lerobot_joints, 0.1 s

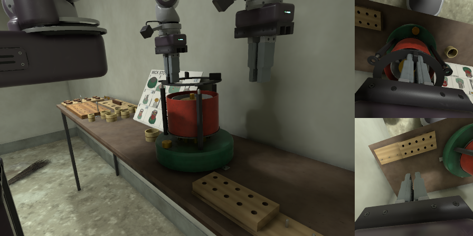R joints 30 11 39 98 1 33 -26, 363 -364 298, 0 1 -100, 9 100 1, 9. L joints -40 29 22 97 0 31 41, 362 -69 276, 0 0 -100, -2 100 0, 10. Torso joints 879. Base. Camera -36 -625 352, 57 77 -28, 80 -60 -6
{"right_j1.pos": 30.1, "right_j2.pos": 11.3, "right_j3.pos": 38.8, "right_j4.pos": 97.7, "right_j5.pos": 0.6, "right_j6.pos": 32.6, "right_j7.pos": -25.6, "right_grip.pos": 10, "left_j1.pos": -40.4, "left_j2.pos": 29.0, "left_j3.pos": 22.2, "left_j4.pos": 97.2, "left_j5.pos": 0.1, "left_j6.pos": 31.3, "left_j7.pos": 41.2, "left_grip.pos": 10, "t1.pos": 878.6, "forward.pos": 0.0, "left.pos": 0.0, "turn_left.pos": 0.0}

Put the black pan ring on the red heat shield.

{"right_j1.pos": 30.1, "right_j2.pos": 11.3, "right_j3.pos": 38.8, "right_j4.pos": 97.7, "right_j5.pos": 0.6, "right_j6.pos": 32.5, "right_j7.pos": -25.6, "right_grip.pos": 10, "left_j1.pos": -40.9, "left_j2.pos": 30.1, "left_j3.pos": 23.2, "left_j4.pos": 97.0, "left_j5.pos": -1.4, "left_j6.pos": 29.0, "left_j7.pos": 43.5, "left_grip.pos": 0, "t1.pos": 878.8, "forward.pos": -0.1, "left.pos": 0.0, "turn_left.pos": 0.0}
